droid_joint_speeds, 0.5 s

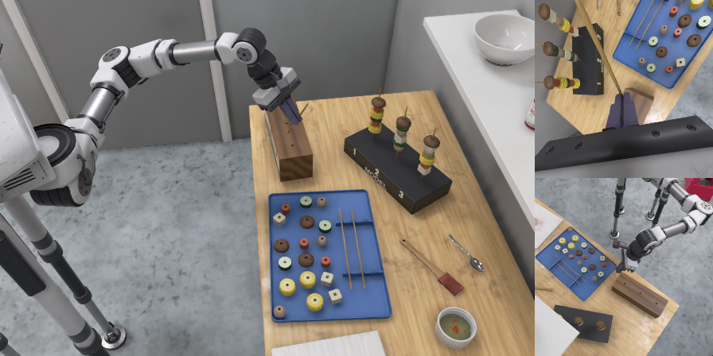R joints -52 94 74 102 83 77 30, 801 -68 232, 31 -37 -88, -95 -20 -25, 2. Torso joints 496. Base. Camera 277 -837 1044, 33 58 -74, 84 -54 -5

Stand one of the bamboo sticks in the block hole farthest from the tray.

[-0.42, -0.32, -0.18, 0.03, -0.19, -0.16, -0.01, 0.97, 0.000, 0.000, 0.000, 0.000]
